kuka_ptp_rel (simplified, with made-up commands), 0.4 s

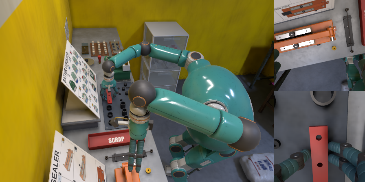R joints 114 45 -80 75 95 -86 39, 595 -90 17, 0 -1 -100, 96 27 0, 27, tips 0 -23 146, 12 22 147, -12 22 147. L joints 40 132 1 87 -50 104 -81, 394 464 301, 0 0 -100, 0 -100 0, 126, tips 0 75 145, 12 -74 147, -12 -74 147. Torso joints 378. Base. Camera 397 858 862, 2 -78 -63, -99 -8 7

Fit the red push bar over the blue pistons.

R: GRIP(7.6)
R: SET_thumb({thumb_x 0.0, thumb_y 16.9, thumb_z -7.0})
R: SET_index({index_x 0.0, index_y -12.5, index_z -4.7})
R: SET_middle({middle_x 0.0, middle_y -13.0, middle_z -4.5})
